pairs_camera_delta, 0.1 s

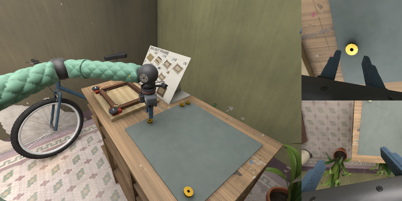R 320 -110 222, 3 84 54, -77 -33 55, 110. L -6 63 732, 3 84 55, 26 52 -81, 43. Base. Camera 519, -3 -84 -54

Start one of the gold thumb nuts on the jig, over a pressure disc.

R: position x=+0 y=+0 z=+0 | L: position x=+1 y=+6 z=+4 | base forward=+0 left=+0 turn_left=+0.0
